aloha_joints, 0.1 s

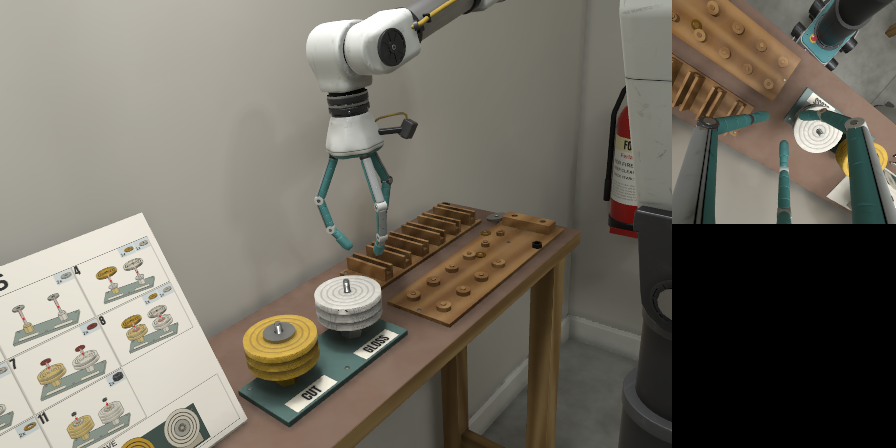R joints 91 23 -106 114 88 -76 -11, 464 15 124, -6 -1 -100, -19 98 0, 52, tips 0 -33 199, 28 16 199, -28 16 199. Torso joints 481. Base. Camera -158 565 515, 72 -57 -39, -65 -75 -10
[1.595, 0.404, -1.849, 1.986, 1.540, -1.326, -0.191, 0.30, 0.000, -0.033, 0.199, 0.028, 0.016, 0.199, -0.028, 0.016, 0.199, 0.481, 0.000, 0.000, 0.000]

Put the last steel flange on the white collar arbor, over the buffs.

[1.598, 0.564, -1.875, 2.007, 1.549, -1.335, -0.175, 0.30, 0.000, -0.032, 0.199, 0.028, 0.016, 0.199, -0.028, 0.016, 0.199, 0.482, 0.000, 0.000, 0.000]
